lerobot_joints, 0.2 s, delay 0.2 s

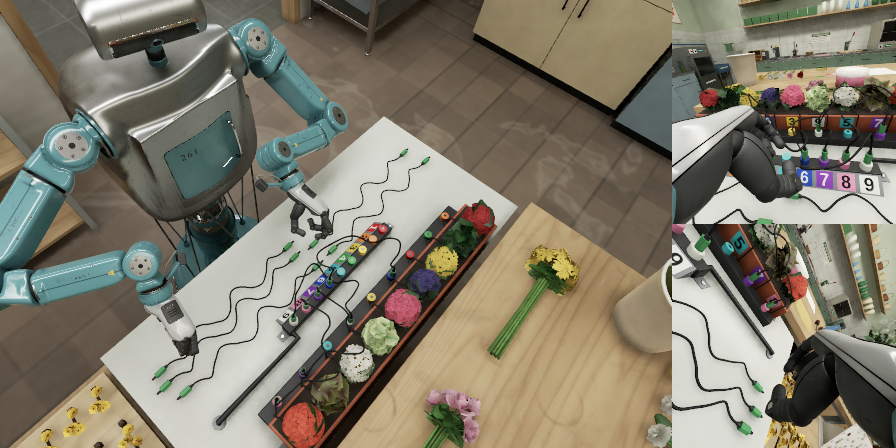R joints 57 71 -66 135 27 -87 60, 432 -345 975, 6 -34 -94, 99 -6 8, 12, tips 17 28 107, 17 66 107, 7 43 74. L joints 45 24 -61 129 -1 -96 106, 466 35 1001, 36 -48 -80, -87 -48 -11, 11, tips 17 -28 106, 17 -66 108, 6 -43 74. Torso joints 336. Base. Camera 808 -325 1945, -30 40 -87, 74 67 5
{"right_j1.pos": 56.6, "right_j2.pos": 71.5, "right_j3.pos": -65.5, "right_j4.pos": 135.1, "right_j5.pos": 27.0, "right_j6.pos": -86.7, "right_j7.pos": 60.4, "right_grip.pos": 12, "right_thumb_x.pos": 17.3, "right_thumb_y.pos": 28.0, "right_thumb_z.pos": 106.7, "right_index_x.pos": 17.4, "right_index_y.pos": 65.9, "right_index_z.pos": 107.4, "right_middle_x.pos": 6.5, "right_middle_y.pos": 43.4, "right_middle_z.pos": 73.9, "left_j1.pos": 44.8, "left_j2.pos": 23.5, "left_j3.pos": -61.2, "left_j4.pos": 129.0, "left_j5.pos": -0.9, "left_j6.pos": -96.4, "left_j7.pos": 106.1, "left_grip.pos": 12, "left_thumb_x.pos": 17.3, "left_thumb_y.pos": -28.3, "left_thumb_z.pos": 106.5, "left_index_x.pos": 17.4, "left_index_y.pos": -65.7, "left_index_z.pos": 107.9, "left_middle_x.pos": 6.3, "left_middle_y.pos": -43.3, "left_middle_z.pos": 74.2, "t1.pos": 336.4, "forward.pos": 0.0, "left.pos": 0.0, "turn_left.pos": 0.0}

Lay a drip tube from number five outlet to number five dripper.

{"right_j1.pos": 52.0, "right_j2.pos": 74.3, "right_j3.pos": -72.5, "right_j4.pos": 133.3, "right_j5.pos": 13.3, "right_j6.pos": -88.6, "right_j7.pos": 51.8, "right_grip.pos": 12, "right_thumb_x.pos": 17.5, "right_thumb_y.pos": 27.4, "right_thumb_z.pos": 106.2, "right_index_x.pos": 17.7, "right_index_y.pos": 66.3, "right_index_z.pos": 107.5, "right_middle_x.pos": 6.5, "right_middle_y.pos": 43.3, "right_middle_z.pos": 73.9, "left_j1.pos": 49.5, "left_j2.pos": 22.7, "left_j3.pos": -65.3, "left_j4.pos": 129.9, "left_j5.pos": 7.7, "left_j6.pos": -104.0, "left_j7.pos": 95.7, "left_grip.pos": 12, "left_thumb_x.pos": 17.2, "left_thumb_y.pos": -28.6, "left_thumb_z.pos": 106.5, "left_index_x.pos": 16.5, "left_index_y.pos": -65.7, "left_index_z.pos": 107.6, "left_middle_x.pos": 6.0, "left_middle_y.pos": -43.2, "left_middle_z.pos": 74.3, "t1.pos": 336.1, "forward.pos": 0.1, "left.pos": 0.0, "turn_left.pos": 0.0}
